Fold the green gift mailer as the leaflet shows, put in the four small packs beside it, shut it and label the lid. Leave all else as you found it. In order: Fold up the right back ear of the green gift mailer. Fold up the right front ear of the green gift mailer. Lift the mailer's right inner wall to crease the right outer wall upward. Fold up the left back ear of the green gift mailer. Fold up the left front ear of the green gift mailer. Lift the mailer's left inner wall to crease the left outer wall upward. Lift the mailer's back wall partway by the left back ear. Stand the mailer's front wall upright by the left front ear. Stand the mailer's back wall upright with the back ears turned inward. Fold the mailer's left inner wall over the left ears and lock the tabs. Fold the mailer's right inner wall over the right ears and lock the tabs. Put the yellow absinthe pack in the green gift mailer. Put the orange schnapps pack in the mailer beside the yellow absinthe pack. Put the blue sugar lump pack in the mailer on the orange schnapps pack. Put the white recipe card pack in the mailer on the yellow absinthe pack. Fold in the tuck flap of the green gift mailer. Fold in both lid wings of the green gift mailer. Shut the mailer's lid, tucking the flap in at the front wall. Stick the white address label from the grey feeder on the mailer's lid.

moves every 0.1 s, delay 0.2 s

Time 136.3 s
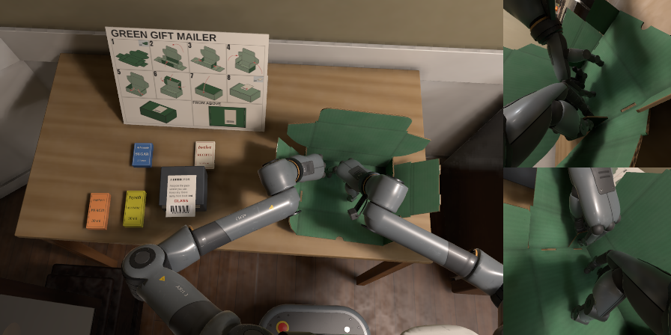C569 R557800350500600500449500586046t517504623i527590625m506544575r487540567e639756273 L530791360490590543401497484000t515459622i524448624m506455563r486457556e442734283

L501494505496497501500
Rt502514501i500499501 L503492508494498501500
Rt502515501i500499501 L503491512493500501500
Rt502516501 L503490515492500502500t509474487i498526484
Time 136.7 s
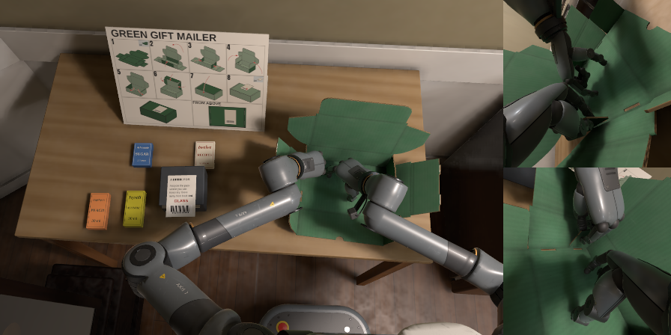C569 R557800350500600500449500586047t517503623i527589624m506544575r487540567e639756273 L530789361488591540402496481000t515459622i524448624m506455563r486457556e442733284

L503491517492500502500
L503493517493501501500
Ri500499500 L503494514495501501500
hold
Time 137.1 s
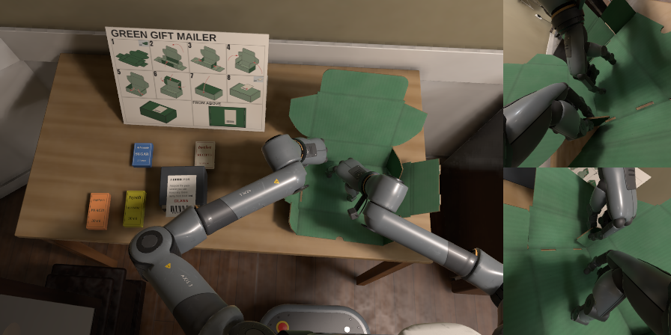C569 R557800350499600500449499586046t517503624i527588625m506544575r487540567e640756273 L531785367486594530402492481000t515460622i524449623m506455563r486457556e446729291

L501498504499500500500
R503518500
Lt509473486
Lt506484494i499514493
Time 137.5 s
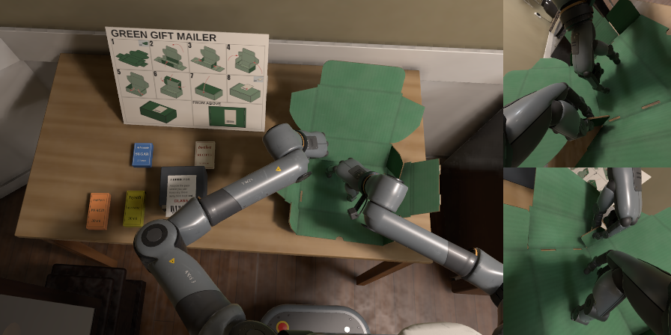C569 R557800350499600500449500586046t517503624i527588625m506544575r487540567e640756273 L531785369486596526402491482000t515460623i524449623m506455563r486457556e449727294

Lt501498500i500501500
Lt500501500i500499500
Rt502515500 Lt500501500i500499500
Ri500498500 Lt500501499i500499499
Lt500502499i500498499
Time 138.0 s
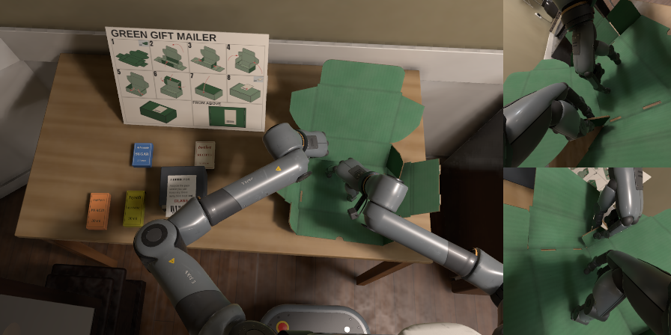C569 R557800350499600500449500586046t517503624i527588625m506544575r487540567e640756273 L531784369487595527402491482000t515462623i524447624m506455563r486457556e449727294

Lt501509500i501490501m500501504r500501503
Lt502515500i502485501m500500506r500501505
Lt501512501i501488502m500500506r500501505
Lt501506501m500500506r500501506
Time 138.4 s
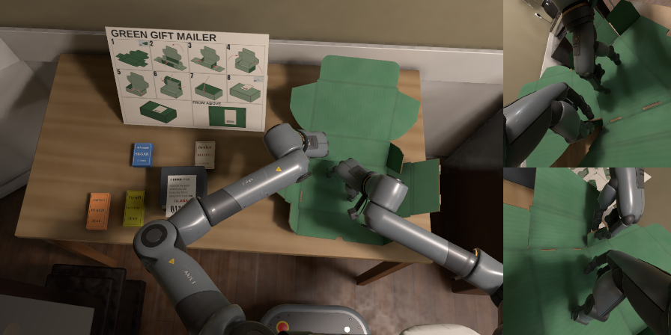C569 R557800350500600500449500586046t517504623i527589625m506544575r487540567e639756273 L531784369486595527402491482000t515465623i524444623m506455564r487458557e449727294

Li500498501m500500505r500501505
Ri500497500 Li500499500m500501505r500501504
hold
Lr500500501
